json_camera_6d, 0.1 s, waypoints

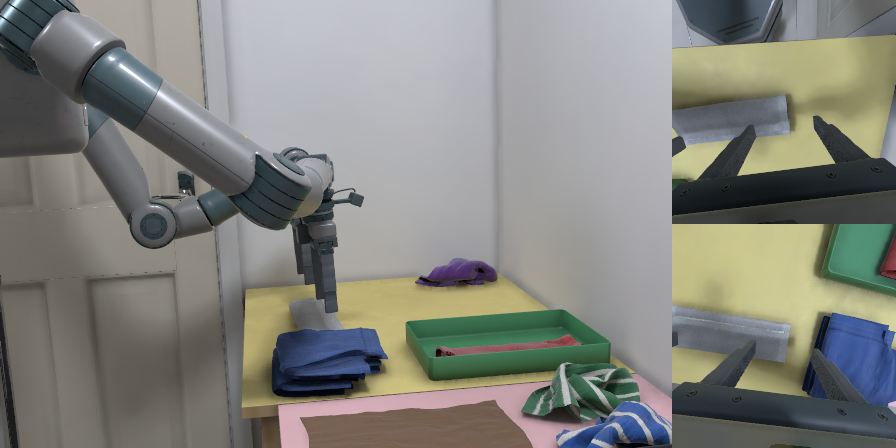R -19 153 1558, 10 98 18, 19 16 -97, 96. L -70 116 1790, 10 98 17, -20 -15 97, 100. Base. Camera 1267, -5 -98 -17
{"right": {"position": [-0.019, 0.153, 1.558], "rotation": [0.977, -0.127, 0.174, 0.192, 0.155, -0.969], "gripper": 0.096}, "left": {"position": [-0.070, 0.116, 1.790], "rotation": [-0.976, 0.127, -0.179, -0.197, -0.152, 0.968], "gripper": 0.100}, "base": [0.000, 0.000, 0.000]}

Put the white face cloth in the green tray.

{"right": {"position": [-0.020, 0.169, 1.560], "rotation": [0.979, -0.124, 0.162, 0.180, 0.152, -0.972], "gripper": 0.064}, "left": {"position": [-0.067, 0.131, 1.793], "rotation": [-0.976, 0.125, -0.180, -0.197, -0.148, 0.969], "gripper": 0.061}, "base": [0.000, 0.000, 0.000]}
